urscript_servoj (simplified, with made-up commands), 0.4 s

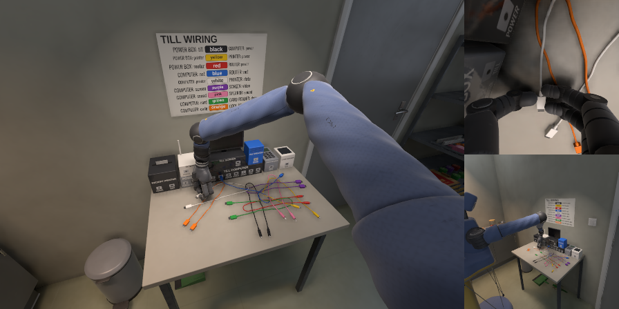R joints 102 20 -126 84 -55 20 -49, 857 -81 805, -6 12 -99, -91 -42 0, 8, tips 0 -19 158, 15 8 160, -15 16 160. Torso joints 658. Base. Head -17 32. Camera 144 -30 1495, 81 -25 -54, -29 -96 0
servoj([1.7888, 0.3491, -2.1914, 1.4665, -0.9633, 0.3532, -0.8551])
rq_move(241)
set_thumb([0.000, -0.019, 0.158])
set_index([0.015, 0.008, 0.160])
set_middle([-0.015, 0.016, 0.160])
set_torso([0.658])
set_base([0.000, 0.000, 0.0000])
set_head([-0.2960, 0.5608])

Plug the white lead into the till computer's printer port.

servoj([1.8033, 0.3656, -2.1829, 1.4978, -0.9725, 0.3476, -0.8370])
rq_move(255)
set_thumb([0.000, -0.015, 0.157])
set_index([0.015, 0.005, 0.159])
set_middle([-0.015, 0.014, 0.159])
